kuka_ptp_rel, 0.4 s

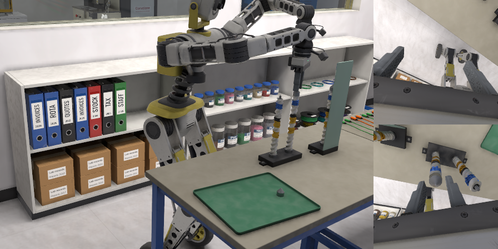R joints 101 5 -84 66 -83 101 55, 494 8 297, 0 0 -100, 11 -99 0, 36. L joints -19 126 29 109 124 -84 32, 378 317 332, 0 0 -100, 0 -100 0, 110. Torso joints 398. Base. Camera 1030 -1572 741, -51 78 -36, 83 56 4

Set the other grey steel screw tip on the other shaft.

R: PTP_REL {A1 1.86, A2 0.13, A3 1.46, A4 -1.90, A5 0.72, A6 2.61, A7 -18.85}
L: PTP_REL {A1 -0.07, A2 0.10, A3 0.05, A4 -0.03, A5 0.05, A6 0.03, A7 0.03}
